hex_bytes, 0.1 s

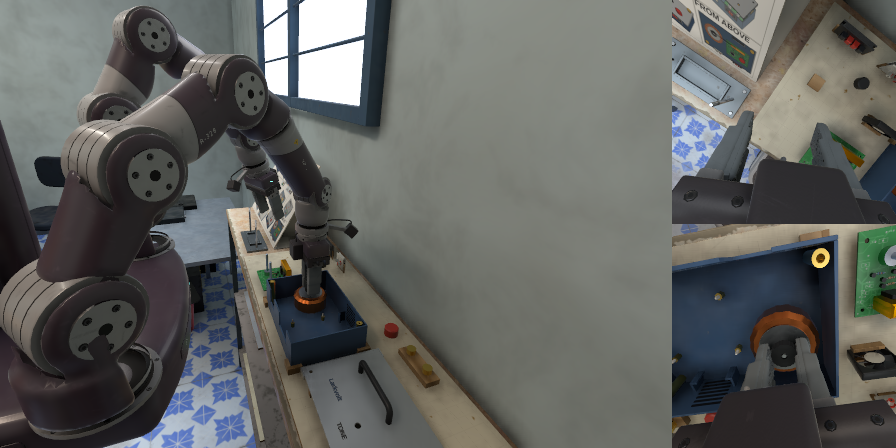R -37 416 649, 1 100 0, -39 0 92, 25. L -168 328 885, 21 95 23, 73 1 -69, 61. Base. Camera 1336, 2 38 93, 100 -5 0

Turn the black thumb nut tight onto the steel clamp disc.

7FF800800809811A94C698008008008008008005B0800800800
